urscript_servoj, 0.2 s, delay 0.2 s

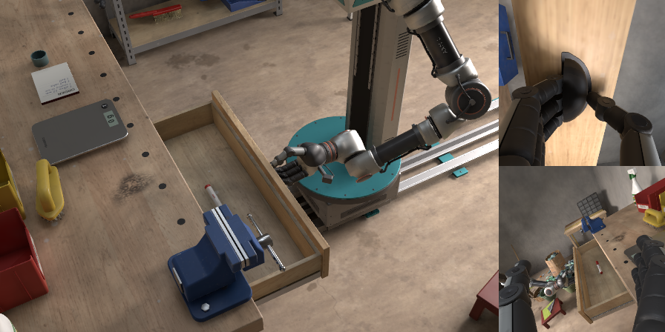R joints 51 29 -20 95 112 -69 72, 658 -113 416, 10 99 -7, 91 -12 -41, 126, tips 0 -75 145, 23 74 147, 0 74 147, -23 74 147. L joints -25 40 -14 96 -122 -40 -24, 473 367 54, 99 0 14, -14 0 99, 10, tips 0 15 143, 23 -13 145, 0 -13 145, -23 -13 145. Torso joints 655. Base. Camera 956 1357 1255, -26 -63 -73, -89 45 -6
servoj([0.8963, 0.5116, -0.3494, 1.6578, 1.9567, -1.2076, 1.2651]) # right
rq_move(0) # right
set_thumb([0.000, -0.075, 0.145]) # right
set_index([0.023, 0.074, 0.147]) # right
set_middle([0.000, 0.074, 0.147]) # right
set_ring([-0.023, 0.074, 0.147]) # right
servoj([-0.4359, 0.6962, -0.2506, 1.6841, -2.1247, -0.6942, -0.4161]) # left
rq_move(235) # left
set_thumb([0.000, 0.015, 0.143]) # left
set_index([0.023, -0.013, 0.145]) # left
set_middle([0.000, -0.013, 0.145]) # left
set_ring([-0.023, -0.013, 0.145]) # left
set_torso([0.655])
set_base([0.000, 0.000, 0.0000])

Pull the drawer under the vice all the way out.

servoj([0.8960, 0.5130, -0.3490, 1.6617, 1.9565, -1.2067, 1.2674]) # right
servoj([-0.6361, 0.7361, -0.2343, 1.7648, -2.1439, -0.8317, -0.4112]) # left
rq_move(255) # left
set_thumb([0.000, -0.006, 0.133]) # left
set_index([0.023, -0.003, 0.142]) # left
set_middle([0.000, -0.003, 0.142]) # left
set_ring([-0.023, -0.003, 0.142]) # left
set_base([0.000, 0.000, 0.0001])
